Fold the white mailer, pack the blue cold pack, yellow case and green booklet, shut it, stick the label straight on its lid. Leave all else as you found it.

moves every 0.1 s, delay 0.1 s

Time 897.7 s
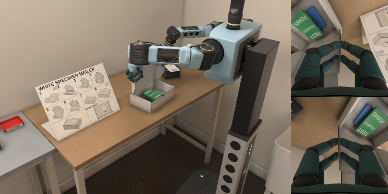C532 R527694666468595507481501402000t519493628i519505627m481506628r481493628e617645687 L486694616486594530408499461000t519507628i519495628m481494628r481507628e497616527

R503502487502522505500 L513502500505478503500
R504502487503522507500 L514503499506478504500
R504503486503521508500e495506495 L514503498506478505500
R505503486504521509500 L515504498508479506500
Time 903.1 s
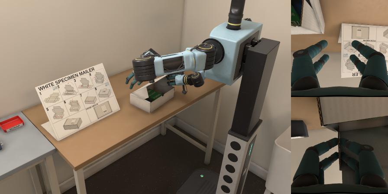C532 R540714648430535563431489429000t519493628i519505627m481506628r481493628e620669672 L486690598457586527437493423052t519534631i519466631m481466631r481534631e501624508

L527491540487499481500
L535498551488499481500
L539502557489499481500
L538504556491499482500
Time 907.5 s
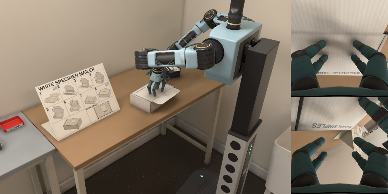C532 R511709656430555455509444418060t519462631i519538631m481538631r481462631e607627686 L519720624497600502437500423055t519536631i519464631m481465631r481536631e501636555

hold
R501504499
R501509499
R501513498
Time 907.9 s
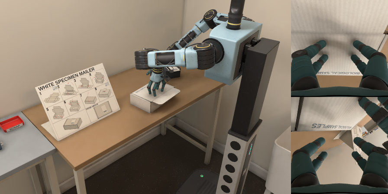C532 R511709656430555455509444418060t519462631i519538631m481538631r481462631e607627686 L519720624497600502437500423056t519536631i519464631m481465631r481536631e501636555

R501513499
R501512498
R501510499 L502500499i500499500
R501507499 L513500496
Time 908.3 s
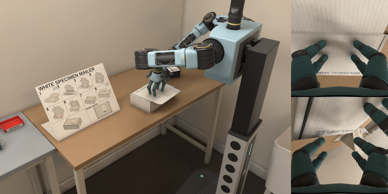C532 R511714656430555454510444418059t519462631i519538631m481538631r481462631e606631686 L519720624497600502437500423056t519536631i519464631m481465631r481536631e501636555

L525499493
L536499490
L541498488
Rt501497500 L542498485501500501500e502501505
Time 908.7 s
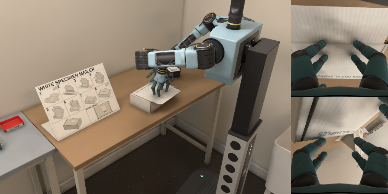C532 R511714656430555455510445417058t518464631i519538631m481538631r481462631e606632685 L527720622497600502437500423056t519536631i519464631m481465631r481536631e501637555

L541499483501501502500e502500506
Rt502496500 L538501480503501503500
L535504478503500504500
Rt502495500 L526511480503500503500
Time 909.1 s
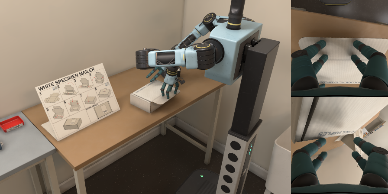C532 R511714656430555455510445417058t518464631i519538631m481538631r481462631e606632685 L540720617494600504436500423056t519536631i519464631m481465631r481536631e502637557

L517518485502500502500
Rt502495500 L510524491
Rt502495500 L506527495
L503529497i500501500m500499501
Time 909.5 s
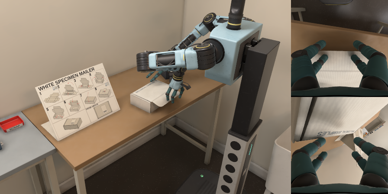C532 R511714656430555455510445417058t518463631i519538631m481538631r481462631e606632685 L546725612491599507436500423057t519536631i519463631m481464631r481536631e503640557

Rt502494501 L501530498
L500529499
L499527500
L498519500
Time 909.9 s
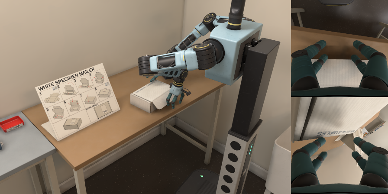C532 R511714656430555455510445417059t519463631i519538631m481538631r481462631e606632685 L547735612492599507436500423056t519536631i519464631m481464631r481536631e505646557

L497509501500500501500e502501504
L495497503503500504500
Rt501494500 L492487506505499507500
L489479509506499507500
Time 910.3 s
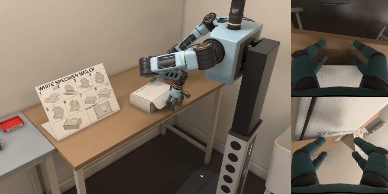C532 R511714656430555455510445417059t519463631i519538631m481538631r481462631e606632685 L546738612490599508436500423056t519536631i519464631m481464631r481536631e506647558

Rt502494500 L487475511505499506500
R502504499499501499500 L486474512504499505500
L486474512503499505500r500500501
L485474512502500503500
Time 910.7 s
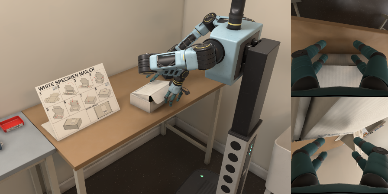C532 R511714656430555455510445417060t518461631i519538631m481538631r481462631e606632685 L543730615483598514436500423056t519536631i519464631m481464632r481536631e504644558

L483476513500500500500m500500499
Rt502495499 L481481515497500497500r500499500
L480487517496499495500
L484493513496499495500
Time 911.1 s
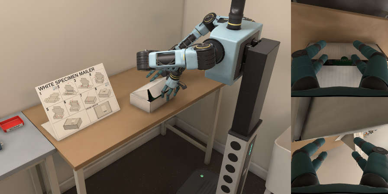C532 R511714656429555456510445417060t518462631i519538631m481538631r481462631e606632685 L538723619483598514436500423056t519536631i519464631m481464631r481536632e503639557

hold
L496497503
Rt502495501
Lr500500499
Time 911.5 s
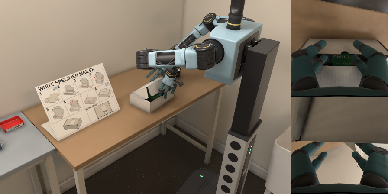C532 R511714656430555455510445417060t518462630i519538631m481538631r481462631e606632685 L535722621486598511436500423056t519536631i519464631m481464631r481536632e502638557

Lm500500501
R504504498501499500500
R505505497504497502500 L498499500500500500500
R506506496507495504500
R507506496509493506500t502494500 L498499499500501500500
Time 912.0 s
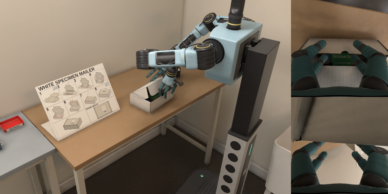C532 R511714656430555456511447416059t518462631i519538631m481538631r481462631e607632686 L535722621487598511436500423056t519536631i519464631m481464631r481536631e502638557

R508507495510493506500t502494500 Lm500501500r500500501
R509507495511492507500 L498499500500501500500
R509508496512492507500 L498498500500501500500
R508508496512492507500 Lr500501500
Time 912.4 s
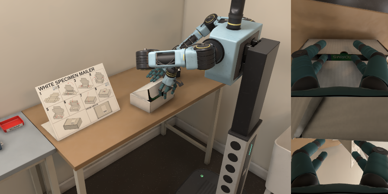C532 R512715655429555457521458412060t519462631i519538631m481538631r481462631e609634686 L535722621487598511435500424056t519536631i519464631m481463632r481536631e502638557

R508508497511492506500 L499498500500501500500
R507507498509493505500 L500499499m500501499
R506507498508493504500t501495500 L501498499
R506507499508494504500 L502498499
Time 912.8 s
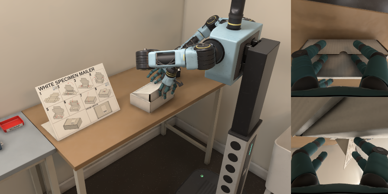C532 R514716653428555457532471410060t519462631i519538631m481538631r481462631e612637687 L535722620487599511434500425056t519536631i519464631m481464631r481536631e502638556

R506507499509493505500i500500499 L504497497
R507508499512491506500t500495500 L507496494e499496500
R507509499513490507500 L510496492
R507508499514489507500 L511495491m500499501r500499500
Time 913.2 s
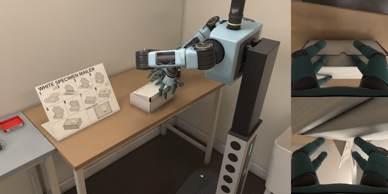C532 R515717653428555457540482410061t519461631i519538631m481538631r481462631e613638687 L536721619487599511434500425056t519536631i519464631m481465631r481537631e502637556

R506507500513490507500t501496500 L509496493
R506505500512491506500
R505504500509494505500t500502500i500495501m500496500r500504500
Rt500506500i500490500m500491499r500510499
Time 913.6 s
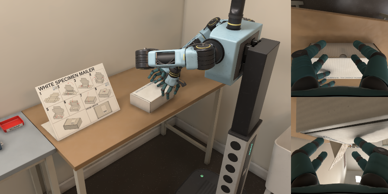C532 R517718652429555457551499414063t519459631i519538630m481538631r481462631e615640688 L539720617487598511434500425056t519536631i519464631m481464631r481536631e502636556

Rt500509500i500487500m500488499r500513499
Rt500501500i500501500m500503500r500497500
hold
Rt500496500i500503500
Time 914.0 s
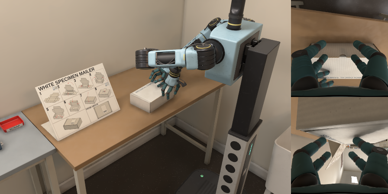C532 R517718652428555457553503415055t519465631i519536631m481529630r481471630e616640688 L539720617487598511434500425056t519536631i519464631m481464632r481536631e502636556

hold
Rt500499500
R502503500
Ri500502501
L500500500
L500501500
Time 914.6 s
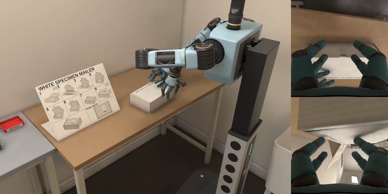C532 R517718652428555457553503415060t519461631i519538631m481537631r481463631e615640688 L539720617487599511434500425056t519536631i519464631m481464632r481536631e502636556

hold
hold
hold
R503492502 L501488496500501500500
R506481504503500500500t500506500i500496500m500495500r500505500 L499476493500502500500t500495500i500505500m500505500r500495500
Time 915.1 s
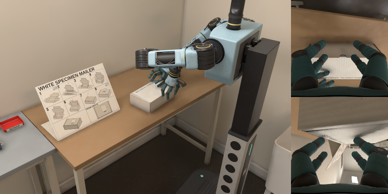C532 R517718652428555457553503415060t519461631i519538631m481537631r481463631e615640688 L539720617487599511434500425056t519536631i519464631m481464632r481536631e502637556

R512471509508503500500t500511500 L493469493500509500500
R519469512513506500500t500505500i500490500m500495500r500505500 L486470493499515500500t500495500i500505500m500505500r500495500
R524476515518508499500t500505500i500495500m500495500r500505500 L479478496498521499500t500495500i500505500m500505500r500495500
R526485516520510498500t500503500i500495500m500495500r500505500 L476487499497524499500t500495500i500505500m500506500r500495500
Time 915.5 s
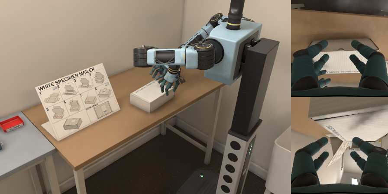C532 R520712655427558463551509414048t519469631i519534631m481534631r481466631e619633691 L537712615488599512428500430048t519532631i519468631m481468632r481532631e499631552

R525493517521510498500t500501500m500499500r500501500 L474495502497525499500t500495500i500505500m500506500r500495500
R525497517521511498500t500506499i500490498m500491499r500509499 L474498504497525499500t500495500i500505500m500506500r500494500
R525498517521511498500t500501500i500499500m500499500r500501500e514495503 L473499504497524499500t500495500i500505500m500506500r500494500e498491493
R525498516521511498500t500505499i500493499m500493499r500508499e516502503 L474499503498525499500t500495500i500505500m500506500r500494500
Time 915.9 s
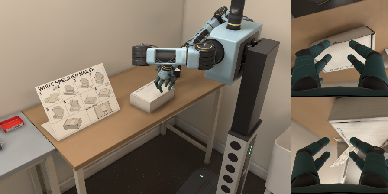C532 R529708661426566486541528413041t519471631i519528631m481530631r481470631e625624693 L528709615493599511412499453037t519526631i519473631m481474632r481527631e498627547

R526499515521511498500t500498500i500503500m500501500r500499500e515509502 L474500503498525499500t500495500i500505500m500506500r500494500
R526500515521511498500i500502500e513513501 L474499503498525500500t500495500i500505500m500506500r500494500
R525500516522511498500e513516501 L474499504497525500500t500495500i500505500m500506500r500494500
R525500516522511498500e511518500 L474499504497525500500t500495500i500505500m500506500r500494500
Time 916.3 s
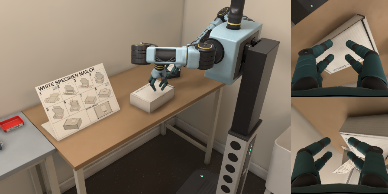C532 R537708667427568511531547418037t519473631i519526631m481526630r481474631e630626694 L520709617497599510402500479025t519520631i519479631m481480632r481520631e497625545

R525500516521511498500e510520499 L474500504497525500500t500495500i500505500m500506500r500494500
R525500516521511498500e508521498 L474500504497525500500t500495500i500505500m500506500r500494500
R525500516521511498500 L474499503498525501500t500495500i500505500m500506500r500494500
R524499516522511499500 L475499503498525501500t500495500i500505500m500506500r500494500
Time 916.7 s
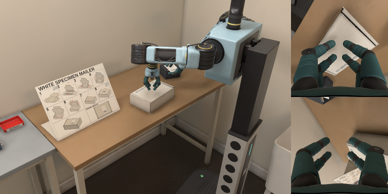C532 R545708674432564536524565428040t519472631i519528631m481527631r481472631e634632693 L511709619500600507400500508014t519514631i519484631m481487632r481513631e497625545

R524500516522511499500 L475499503498525501500t500495500i500505500m500506500r500494500
R524500516522511499500e494517496 L475500503497525501500t500495500i500505500m500506500r500494500
R524500516521511498500e497520495 L474500503497525502500t500495500i500505500
R525500516521511498500 L474499504498525502500t500496500i500505500m500503499
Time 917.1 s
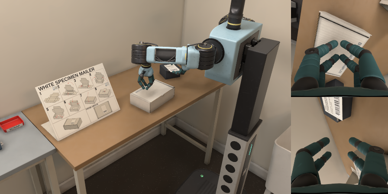C532 R553707680439553558517581444040t519472631i519528631m481527631r481472631e634637692 L502709620501600504407500536002t519508631i519490631m481493632r481507632e498625547

R524500516521511498500 L475499504498524502500t500497499i500504498m500506497r500494497
R522501515519510499500e495518494 L477499503498523502500t500489495i500516492m500518491r500482491
R516500510514507499500e497514495 L484499502498516501500t500488494i500519490m500520489r500479489
L491499501499509501500t500493497i500511495m500512494r500487494
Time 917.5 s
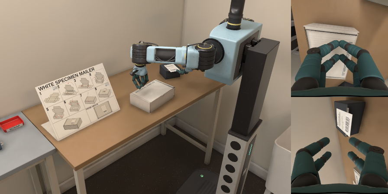C532 R561707686448539576514592462040t519472631i519528631m481527631r481472631e633643691 L494709621500600501420500560000t519505631i519493631m481494632r481506632e498626549

R504500500503502500500 Lt500498499i500504498m500506497r500494497
R501500499
L501500498t500498499i500504498m500506497r500495497
Lt500498499i500504498m500506497
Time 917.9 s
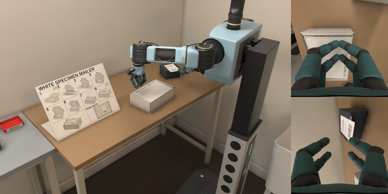C532 R563707687451534580512594468040t519472631i519528631m481527631r481472631e632645690 L491708622500600500425500566000t519505631i519493631m481494632r481506632e499626550

hold
Lm500505497
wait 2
R500510503503499501500t500504500i500496500m500496500r500504500e500509496 Lt500498499r500495498
R498521508507499503500e499519492 Lm500505498
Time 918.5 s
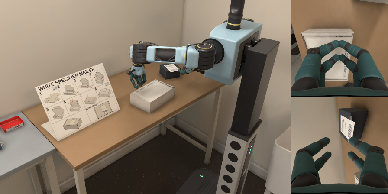C532 R563707687451534580512594468040t519472631i519528631m481527631r481472631e632645690 L491709622500600500425500566000t519505631i519492631m481494631r481506631e499626550

R497533512510499504500t500505500i500496500
R497536514511499504500t500504500i500496500m500496500r500504500
R496533514509499504500t500504500i500496500r500504500 Lr500496498
R495526514507499503500t500504500i500496500m500496500 Lm500504498
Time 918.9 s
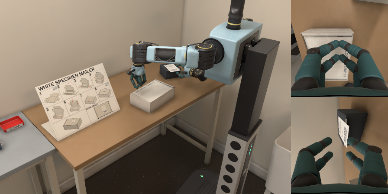C532 R562717692449523583509597478029t519477631i519523631m481523630r481477631e631652687 L491709622500600500425500566000t519505631i519493631m481494631r481506631e499626550

R493517514504499502500t500504500i500496500m500496500r500504500
R492510514t499500500i500500501m500500501r500500501
R491506515t500504499i500493499m500494499r500507499 Lt500499499
R491504514500500500500t500501500i500498500m500498500r500502500 Lr500496498
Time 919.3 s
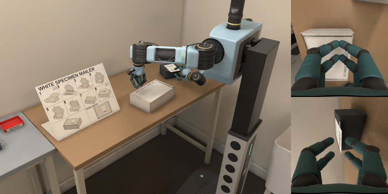C532 R559723697448517583507598484023t518481631i519520631m481520631r481480631e628657684 L491709622500600500425500566000t519505631i519493631m481493631r481506631e499626550

R494502511t500505499i500492498m500493498r500507498
Rt500499500i500501500m500501500r500499500 Lt500498499i500503499
Rt500499501m500501501r500499501 Lm500504498
Rt500503501i500498501m500498501r500502501
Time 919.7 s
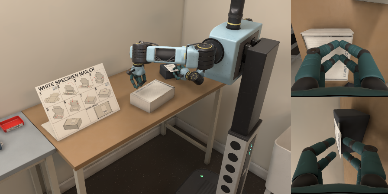C532 R557724700448517583507598484016t518483630i519515630m481516630r481484630e627657684 L491709622500600500425500566000t519506631i519493631m481493631r481506631e499626550

Rt500503501 Li500503498
Rt500505500m500496500r500504500
Rt500505500i500496500m500496500r500505500
Rt500505500i500495500m500496500 Lr500497498
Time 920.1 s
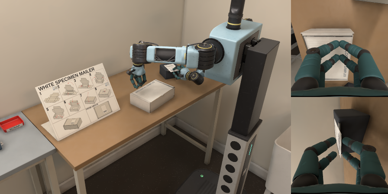C532 R557724700448518583507598483011t518487631i519513631m481514631r481486631e627657684 L491709622500600500425500566000t519506631i519493630m481493631r481506631e499626550

Rt500505500m500496500r500504500
Rt500505500i500495500m500496500r500505500
Rt500505500i500495500m500496500
Rt500504500i500495500m500496500r500505500
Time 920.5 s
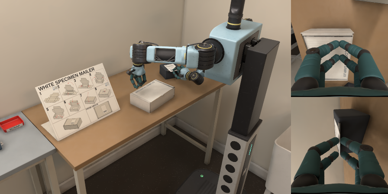C532 R557724700448518583507598483000t518493631i519508631m481510631r481491631e627657684 L491709622500600500425500566000t519506630i519493630m481494631r481507630e499626550

Rt500501500i500499500m500496500r500504500 Lm500503498
Rt500504499i500495498m500497499r500504499
Rt500510495i500486493m500488494r500511494
Rt500515491i500478487m500480488r500519488
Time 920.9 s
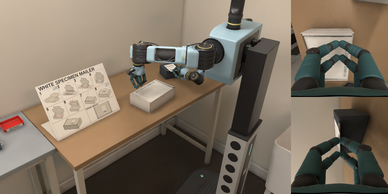C532 R557724700448518583507598483000t518494632i519507632m481507631r481494631e627657684 L491709622500600500425500566000t519506630i519493630m481493630r481507630e499626550

Rt500516490i500476485m500479487r500521487 Li500504499
Rm500481489r500517489
R500496499t500515492i500477486m500481489r500517490
R501490498
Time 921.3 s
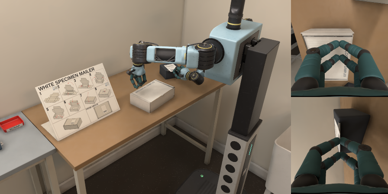C532 R557724700447517583507598484000t519495630i519506631m481506630r481499628e627657684 L491709622500600500425500566000t519506631i519493630m481493630r481506630e499626550

R501481497
R502471495
R502462491500500500500e507481511
R499455485500498500500
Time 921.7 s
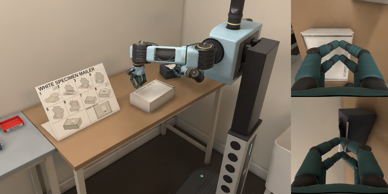C532 R558718699448518583507598483000t519495630i519506631m481507631r481499628e629654686 L491709622500600500425500566000t519506631i519493630m481493630r481506630e499626550

R491460473500496500500
R482473459500493500500
R473487447500490500500
R469495440499488499500e467511487
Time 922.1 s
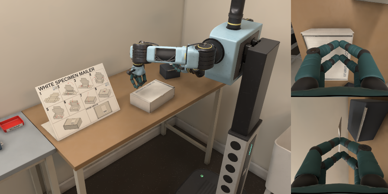C532 R554706690443519580508598483000t519495630i519506631m481508631r481499628e630649688 L491709622500600500425500566000t519506631i519493630m481493630r481506630e499626550

R468498438499488499500e464513484
R468500438499488499500e464513482
R468500439499488499500e465514479
R468500439499488499500e466512478
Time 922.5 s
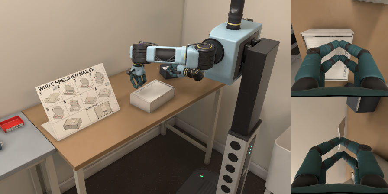C532 R543706670434520572512598483000t519495630i519506631m481508631r481499628e619653684 L491709622500600500425500566000t519506631i519493630m481493630r481506630e499626550

R468500439498487499500e467511476
R468500439498487499500e468511474
R468500439498487499500e469510472
R469500440498488499500e470509470
